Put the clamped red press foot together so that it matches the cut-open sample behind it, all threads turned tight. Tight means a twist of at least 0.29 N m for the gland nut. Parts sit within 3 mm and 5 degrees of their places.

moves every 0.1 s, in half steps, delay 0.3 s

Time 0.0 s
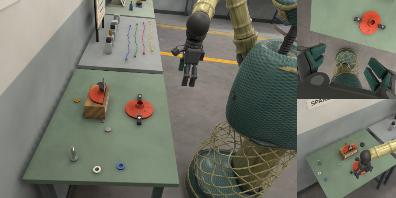C538 R552622444501600500501500600112e597526547

hold
B505500506
B518500521
R496502498 B533501538
R490506496 B543502551
R494504494 B546502554
B541502547
R506496501 B530501534
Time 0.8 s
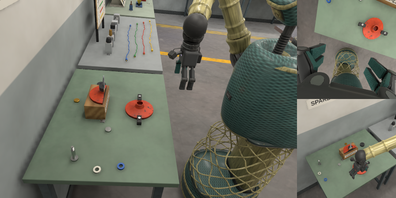C538 R545622433500600500493500600112e586525542

B514500516
R505496505
R507496506
hold
hold
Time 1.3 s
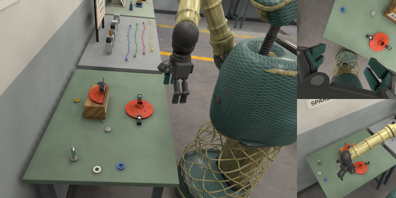C538 R537622416501600500481500598112e560526526

hold
hold
hold
hold
R484502507
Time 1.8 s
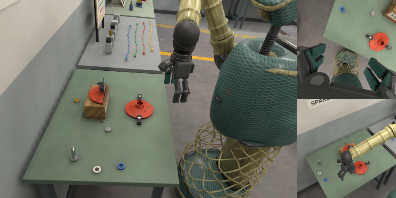C538 R537622416501600500481500598112e560526526

R468506518
R445510527
R427514536500500500490e470520528
R416514542e462526533
R411516545500500500483e464526533
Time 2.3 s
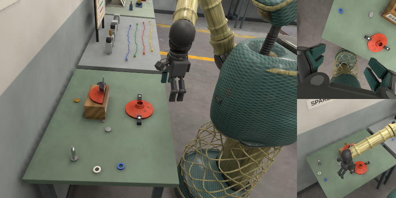C538 R532623418501600500481500598112e559526528

R407518546e467526532
R409518546502500502491e467528530
R409516546e468528528
R407516546500500502491e468528524
R407516546e468530524
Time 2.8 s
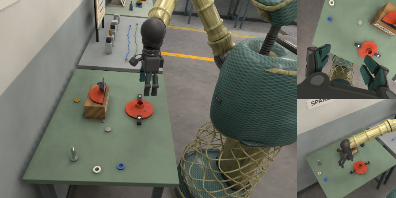C538 R509628430501600500481501598090e550533536

R409518546502500502491e469532520
R409518546
R407516546500500500492
R407516546
R407516546e469534512
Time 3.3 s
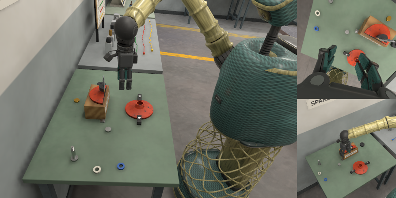C538 R481633445501600500481500598066e539543544

R409518544e467536511
R409516544e468536508
R407516546e471538504
R407518546e469540500
R409518544502502502500e470540498
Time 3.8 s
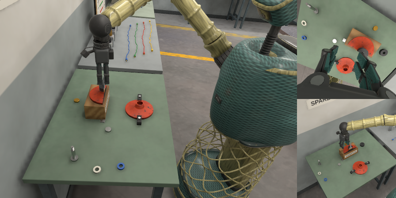C538 R459637456501600500481501598058e532551547

R409516542e471540494
R416516542e471540492
R425514537
R443510527
R464506517
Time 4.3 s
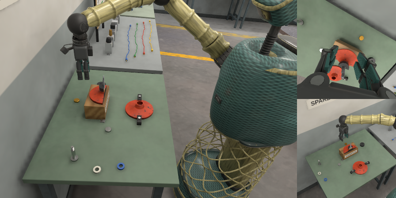C538 R432643470501600500481500598058e521565547

R482502507
hold
hold
hold
hold
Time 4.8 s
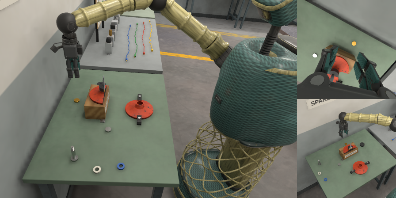C538 R422645475501600500481500598058e518569545

R500498498
R501498496
hold
hold
hold
R499512504
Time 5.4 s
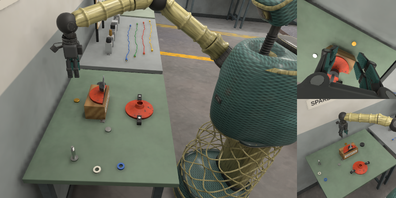C538 R422644474500600500481500598058e518569544

R496530509
R493552515e491522514
R490566516e486530518
R490580520e484534517
R489586524e484536517
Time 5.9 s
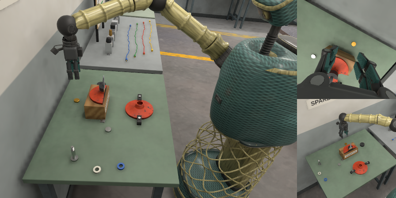C538 R422649476500600500481500598058e518570545

R489590524e483540515
R487588524
R489582522
R492568519500500502500
R493550515
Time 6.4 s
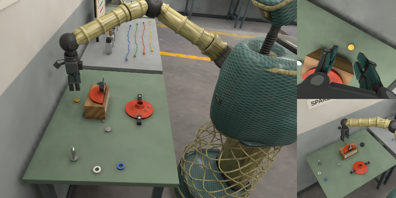C538 R419671482500600500481500598058e513580549

R496532511
R499516504
R500504500
hold
hold
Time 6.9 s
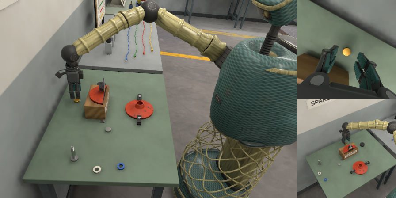C538 R417686486500600500481500598058e510587550

R500512500e497514505
R500526500500500500492e493520503
R498536500
R498534498500500500489
R500530498
R500522500
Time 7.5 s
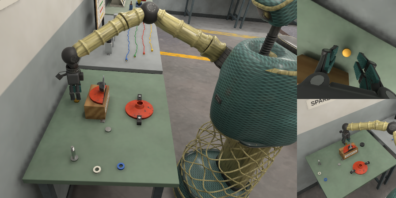C538 R417689486500600500481500598058e509590550

R500510500
hold
hold
R500500498500500500475
R500500500
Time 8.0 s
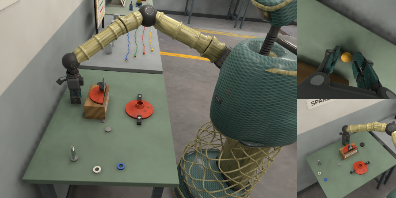C538 R416696486500600500481500598047e508593549

hold
hold
hold
hold
R500490498
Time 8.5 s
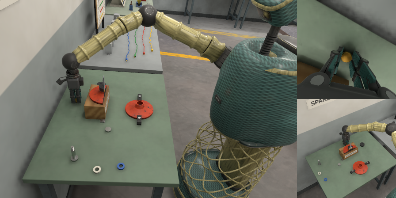C538 R416696486500600500481500598029e508593549

R502472498500500500490
R504448501
R505424503e517466516
R513410507e522458523
R522402513e529448528
R538408522
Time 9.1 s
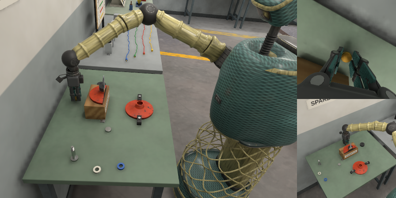C538 R417691486500600500481500598029e509589549

R557420532
R573442542
R584466548e553456578
R589488551e552470582
R591504552e551476580
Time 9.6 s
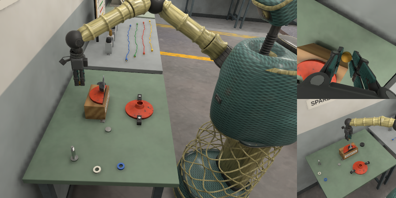C538 R425667491499600500481500598029e518575559

R595512546e550478574
R599516535e550480566
R604518520e546482553
R604518499e539480537
R602518480e531478519
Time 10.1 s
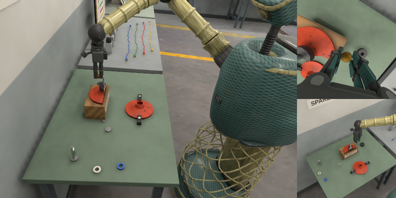C538 R449664504499600500481500598029e532565580

R598516461e520478500
R593516448e510476484
R587516436e501474467
R582516429e496474458
R581516427e494476452
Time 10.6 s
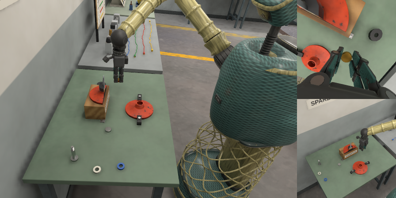C538 R476668502499600500481500598029e542560588

R575518432e492478449
R570520439e490480449
R555522450e489488457
R535524469
R518520483
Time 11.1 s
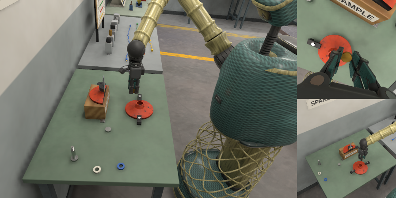C538 R498673484500600501481499598029e542552576

hold
hold
hold
R500512498
R501522496
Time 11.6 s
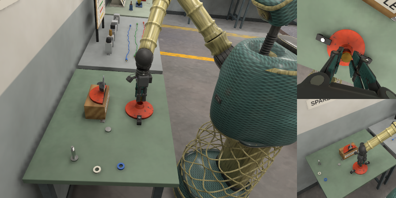C538 R506677477500600500481500598029e539550569

R501524496
R500518498
R500514500
R500512500
R500508498
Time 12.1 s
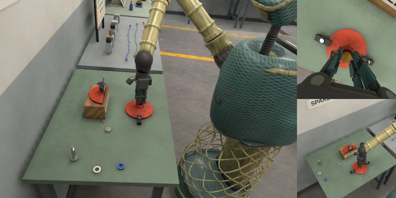C538 R506681476500600500481500598029e538551567

Re497506504
hold
hold
R500500500500500500517
hold
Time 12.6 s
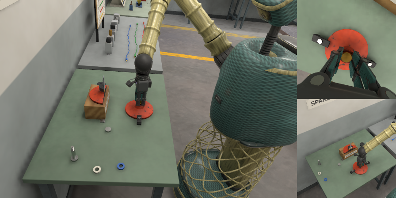C538 R506684476500600500481500598029e536552565

hold
hold
R500496498
R498482498
R495468493
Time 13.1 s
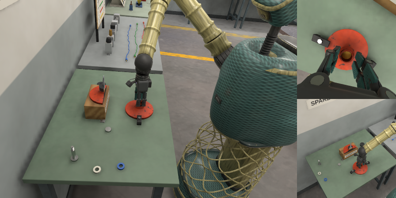C538 R506684476500600500481500598046e536553566

R479464471
R460468447e483502466
R448476426e470510447
R443482421500500500503e466514436
R440486418e468516430
